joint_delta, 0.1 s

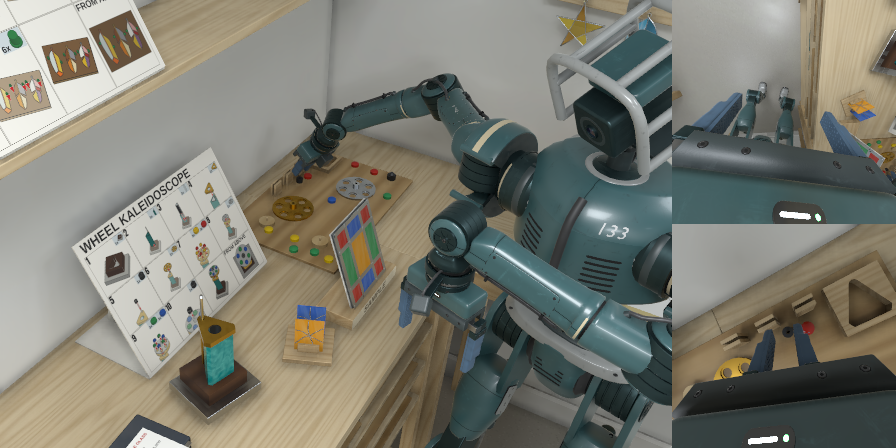R joints 94 130 -126 65 84 -30 33, -46 -833 57, 4 -52 -85, -100 -6 -1, 27. L joints 103 8 -81 87 -77 102 -99, 415 -31 339, 0 0 -100, 0 -100 0, 110. Torso joints 454. Base. Camera 1119 415 1145, -58 -55 -60, -72 69 6

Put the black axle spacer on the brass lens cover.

R546518521463585472279500 B500500500
